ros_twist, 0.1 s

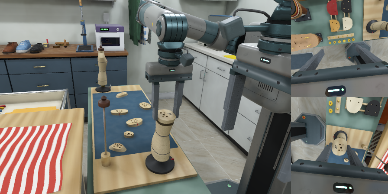R 523 63 209, -1 0 -100, 100 -2 -1, 58. L 474 352 298, 0 0 -100, 0 -100 0, 128. Base. Camera 741 579 509, -25 -88 -40, -96 26 3

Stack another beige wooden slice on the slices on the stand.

right_twist: {linear: {x: 0.004, y: 0.000, z: -0.020}, angular: {x: -0.01, y: -0.04, z: 0.00}}
right_gripper: {position: 0.053}
left_twist: {linear: {x: 0.000, y: 0.000, z: 0.000}, angular: {x: 0.00, y: 0.00, z: 0.00}}
left_gripper: {position: 0.128}
cmd_vel: {linear: {x: 0.000, y: 0.000}, angular: {z: 0.00}}
